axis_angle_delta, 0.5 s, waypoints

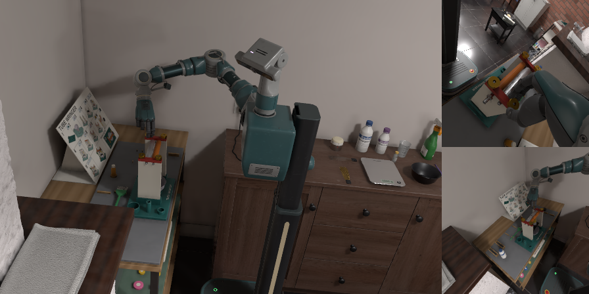R 486 -221 259, -1 -2 -100, -30 95 -1, 17, tips 16 30 124, 24 60 125, 6 64 125, -10 40 58, -21 40 53. Base. Camera 206 1353 1194, -1 -85 -52, -99 -5 10

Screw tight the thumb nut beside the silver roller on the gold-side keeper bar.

position: -0.2 0.0 0.0; rotation: -0.01 -0.02 -1.00 55.2; gripper: 0.4; thumb: 0.1 1.1 -0.3; index: -0.1 -0.5 -0.2; middle: 0.0 -0.8 -0.3; ring: 0.0 0.1 -0.2; little: 0.0 0.1 -0.2
base: 0.0 0.0 0.0
